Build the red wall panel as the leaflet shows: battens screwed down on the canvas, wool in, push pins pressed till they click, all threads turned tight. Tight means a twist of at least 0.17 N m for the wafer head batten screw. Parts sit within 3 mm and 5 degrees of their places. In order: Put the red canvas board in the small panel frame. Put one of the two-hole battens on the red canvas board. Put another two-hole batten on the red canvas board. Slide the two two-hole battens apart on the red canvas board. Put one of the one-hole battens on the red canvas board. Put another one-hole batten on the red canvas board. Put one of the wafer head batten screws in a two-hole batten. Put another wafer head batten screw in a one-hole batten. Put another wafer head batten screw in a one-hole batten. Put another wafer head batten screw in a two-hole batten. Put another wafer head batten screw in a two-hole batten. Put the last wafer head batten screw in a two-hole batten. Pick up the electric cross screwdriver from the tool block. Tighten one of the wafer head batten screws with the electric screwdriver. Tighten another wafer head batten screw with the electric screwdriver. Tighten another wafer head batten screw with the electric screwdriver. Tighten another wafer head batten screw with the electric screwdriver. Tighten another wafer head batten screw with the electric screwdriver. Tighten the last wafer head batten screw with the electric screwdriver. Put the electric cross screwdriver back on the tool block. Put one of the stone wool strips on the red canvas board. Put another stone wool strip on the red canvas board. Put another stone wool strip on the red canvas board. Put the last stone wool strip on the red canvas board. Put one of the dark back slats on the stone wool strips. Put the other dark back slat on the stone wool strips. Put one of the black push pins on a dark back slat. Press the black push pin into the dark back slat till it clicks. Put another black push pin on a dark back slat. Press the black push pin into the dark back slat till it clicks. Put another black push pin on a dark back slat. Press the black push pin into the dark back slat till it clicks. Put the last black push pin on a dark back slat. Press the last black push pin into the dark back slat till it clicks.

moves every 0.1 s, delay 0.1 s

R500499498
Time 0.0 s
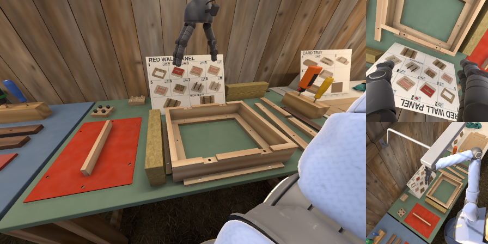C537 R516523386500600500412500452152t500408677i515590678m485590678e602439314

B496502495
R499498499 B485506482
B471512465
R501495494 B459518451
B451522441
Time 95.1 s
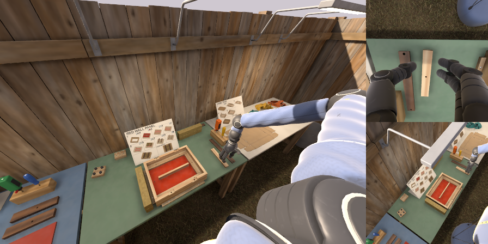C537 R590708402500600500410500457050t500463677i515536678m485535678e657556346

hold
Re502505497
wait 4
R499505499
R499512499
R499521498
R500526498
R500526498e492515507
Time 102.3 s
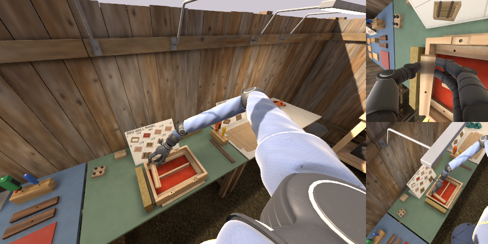C537 R445696382438576482567564538028t500476676i515526678m485526678e591571389

hold
hold
hold
R500498499
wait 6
R499507498500499500500
R498516498
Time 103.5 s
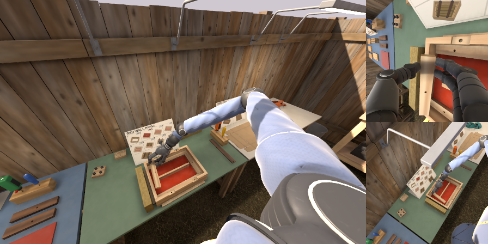C537 R445697382437576482566564539028t500476676i515526678m485526678e591571389

R498521498
R499522499
R500521498
R500518499
R500514498e492507501
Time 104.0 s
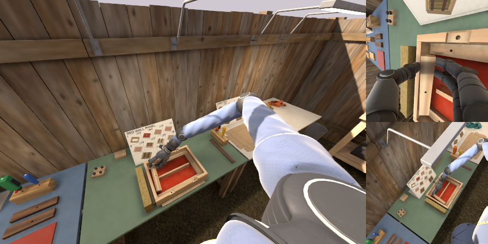C537 R445709382438576481566564539028t500476676i515526678m485526678e587578389

R500512498e493506501
R500509498500500499500e496506500
R501508496
R500506497498500499500
R500506498496500498500
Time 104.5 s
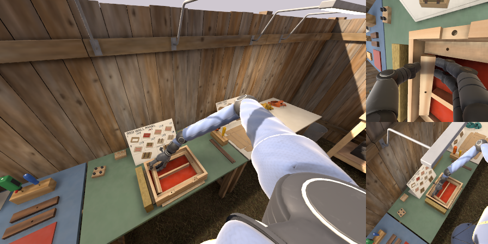C537 R445714381438576480567564538028t500476676i515526678m485526678e585581389

R499505500496500498500
R499503500
R499501499499500499500
R500499499
hold
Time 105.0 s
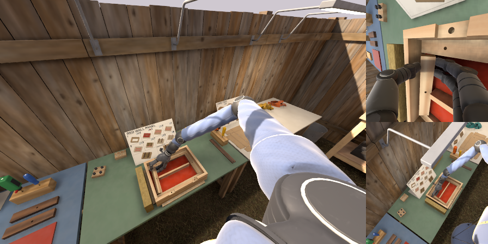C537 R445717381440577477568564535028t500476676i515526678m485526678e582582390

hold
Rt500516494i500487496m500487496
Rt500505498i500495499m500495499
Rt500499500i500501500m500501500
Rt500498500i500502500m500502500
Rt500498500i500503500m500503500
hold
R500498499
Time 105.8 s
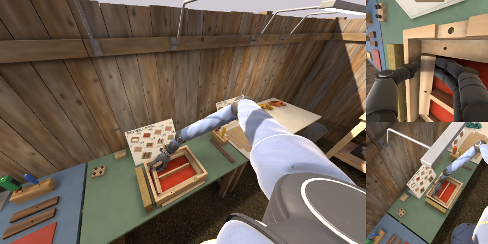C537 R445716381440577477568564535034t500472676i515529678m485529678e582582390

R504498501t500498500
R509497504t500497500
R511497505
R509497504
R505498501
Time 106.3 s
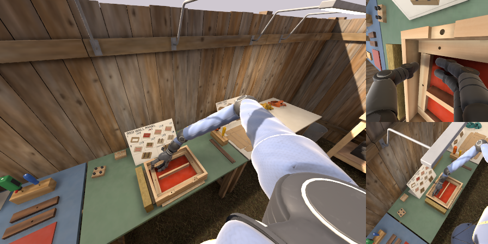C537 R449716384440577477568564535038t500469676i515530678m485530678e586581389

hold
hold
hold
R501500494499499500500t500507500i500492500m500492500
R502502489498497499500t500511500i500489500m500488500
R502504485497496499500t500511500i500488500m500488500
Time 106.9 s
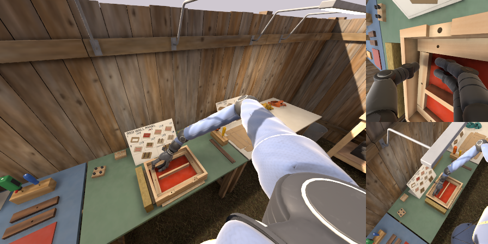C537 R450716382441577475568564536026t500475676i515524678m485524678e586581389

R501503485497496499500t500502499i500498499m500498499
R500503487498497499500t500509497i500492498m500493498
R498501490499498499500t500501500i500499500m500498500
R496501492t500509498i500492498m500492498
R495499495500499500500t500514495i500488496m500488496
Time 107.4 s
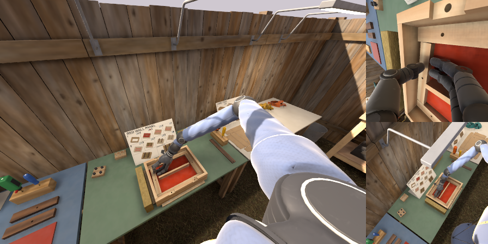C537 R449718376443576469567564537005t500486674i515514676m485513676e583582389

R494499496t500499500i500500501m500500501
R493499496t500493504i500505503m500506503
R494499496m500508503
R495498496t500496502e493498502
Re496500501
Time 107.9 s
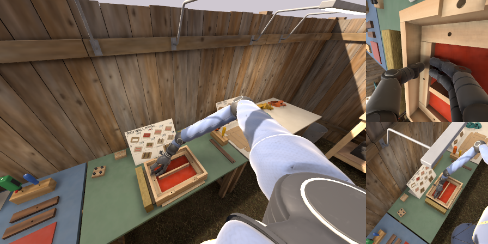C537 R447718375443576469567564537012t500482677i515516678m485517678e581582390

Ri500501500
hold
hold
R505497502
R512493505i500499499
R516482507
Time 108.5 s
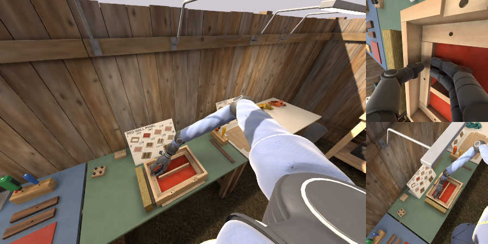C537 R448718375443576469567564537013t500482676i515518678m485517678e583581390

R516471507i500499500
R514461507501500498500
R511456505503500494500e508465502
R503461501507500485500e482455509
R498469499511500476500
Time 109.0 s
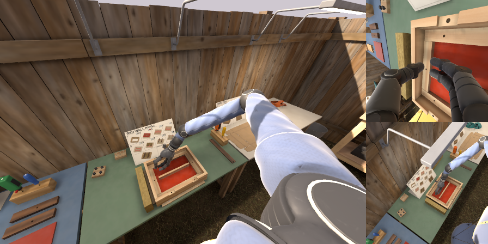C537 R455701379447580472570559539012t500482676i515517678m485517678e588566390

R494475497514499473500
R495479497514499473500
R497483497512500477500
R498485498510500481500
R499489498508500485500
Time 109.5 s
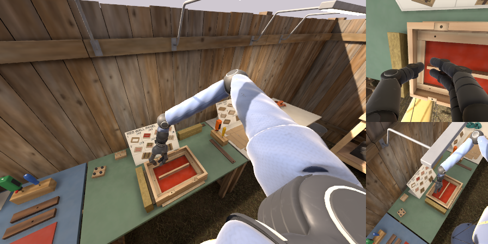C537 R456691379487599494587514547012t500482676i515516678m485517678e558547395

R498492499506500489500
R499495498504500492500e471490499
R499496499502500495500e478493498
R499497498501499497500e488497499
hold
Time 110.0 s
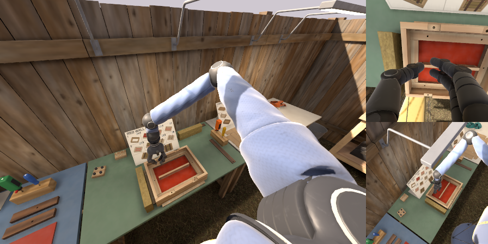C537 R456688379499600500588501548012t500482676i515516678m485517678e545540395

hold
hold
R499499499
hold
hold
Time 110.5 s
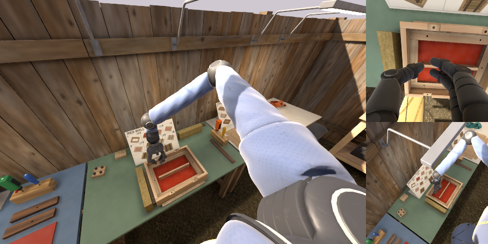C537 R456688379500600500588500548012t500482676i515516678m485517678e544541395

hold
hold
B501502499
B503509497
B506520494
R497500498 B509531491
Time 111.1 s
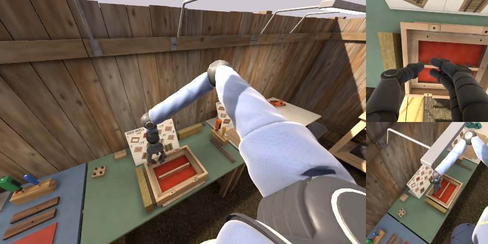C537 R455688379499600500588501548012t500482676i515516678m485517678e542541394

B512540487
B514548485
B517555483
B519561481
B520565480
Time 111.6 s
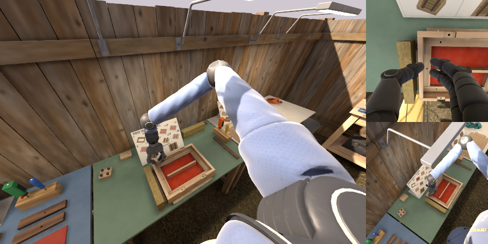C537 R455688379500600500587500548012t500482676i515516678m485517678e543541395

B520566480
B520565480
B519564480
B518559481
B517554483
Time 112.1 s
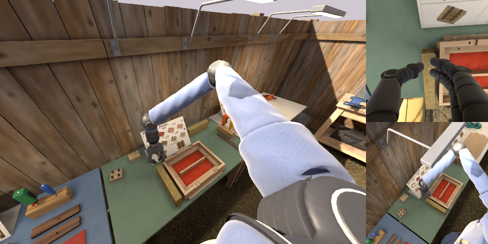C537 R456688380500600500588500548012t500482676i515516678m485517678e547541396

B514547486
B511537489
B509529491
B505518494
hold
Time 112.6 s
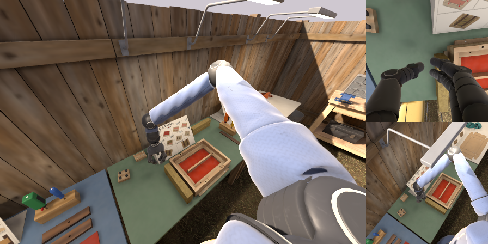C537 R457688380500600500588500548012t500482676i515516678m485517678e547541395

hold
hold
hold
hold
hold
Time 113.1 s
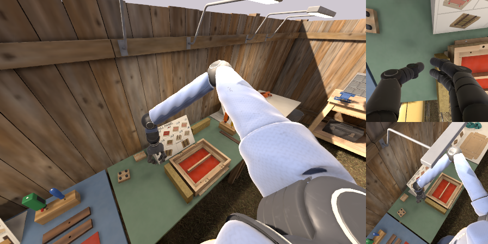C537 R456688379500600500588500548012t500482676i515516678m485517678e544541394

hold
hold
hold
hold
hold
